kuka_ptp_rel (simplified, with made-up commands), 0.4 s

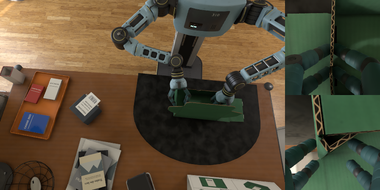R joints 75 48 -87 127 -154 67 172, 530 -77 80, 78 24 -58, -20 97 13, 42, tips 19 -29 131, 19 29 131, -19 29 132, -19 -29 131. L joints 116 35 -125 107 -91 59 -21, 510 139 29, 28 0 -96, 0 -100 0, 0, tips 19 5 130, 19 -7 130, -19 -8 126, -19 6 127. Torso joints 586. Base. Camera 835 -219 980, -34 -6 -94, -13 99 -2

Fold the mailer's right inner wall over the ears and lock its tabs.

R: PTP_REL {A1 -4.98, A2 -4.40, A3 3.49, A4 -1.26, A5 -5.33, A6 8.12, A7 -1.57}
R: GRIP(41.0)
L: PTP_REL {A1 0.06, A2 0.00, A3 0.03, A4 0.04, A5 0.03, A6 0.06, A7 0.02}
